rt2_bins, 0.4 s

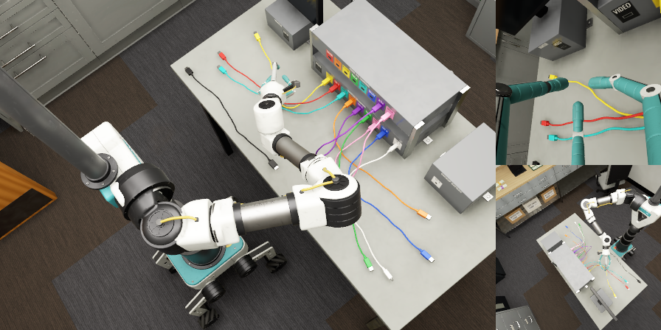R 569 118 123, 54 62 -57, -38 -42 -82, 31, tips 0 -22 200, 19 11 200, -19 11 200. Base. Camera 144 -611 1428, 11 38 -92, 79 -60 -15

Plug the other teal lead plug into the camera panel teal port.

0 89 194 111 127 128 208 210 128 128 128 128 128 128 128 128 128 128 128 128
